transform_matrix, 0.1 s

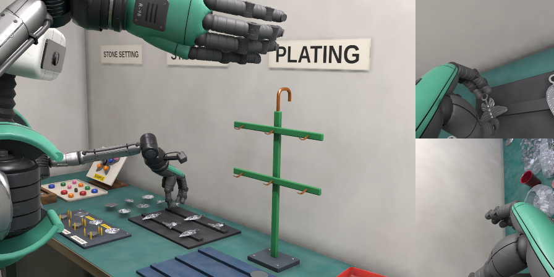R 339 -413 551, 97 24 -1, 23 -93 -27, 96, tips 15 -12 123, 21 106 124, 4 106 125, -13 107 122, -28 104 102. L 606 440 44, 2 1 -100, -83 -55 -2, 39, tips 15 -21 124, 24 -74 125, 6 -75 125, -10 -41 57, -22 -41 52. Base. Camera 28 -947 497, 44 88 -17, 90 -45 0
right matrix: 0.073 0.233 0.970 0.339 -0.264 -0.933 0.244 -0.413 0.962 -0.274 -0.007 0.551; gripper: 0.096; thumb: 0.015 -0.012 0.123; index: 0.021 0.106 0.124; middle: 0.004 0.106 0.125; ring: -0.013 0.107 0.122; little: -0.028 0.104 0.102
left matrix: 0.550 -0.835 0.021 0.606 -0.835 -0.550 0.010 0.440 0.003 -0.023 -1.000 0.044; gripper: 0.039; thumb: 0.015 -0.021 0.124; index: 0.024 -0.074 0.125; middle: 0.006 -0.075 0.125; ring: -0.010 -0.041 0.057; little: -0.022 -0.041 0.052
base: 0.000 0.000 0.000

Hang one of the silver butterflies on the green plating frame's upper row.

right matrix: 0.073 0.232 0.970 0.339 -0.265 -0.933 0.244 -0.413 0.962 -0.274 -0.007 0.551
left matrix: 0.550 -0.835 0.021 0.606 -0.835 -0.550 0.009 0.439 0.004 -0.022 -1.000 0.045; gripper: 0.024; thumb: 0.016 -0.031 0.122; index: 0.024 -0.069 0.125; middle: 0.006 -0.070 0.124; ring: -0.011 -0.042 0.056; little: -0.021 -0.041 0.051
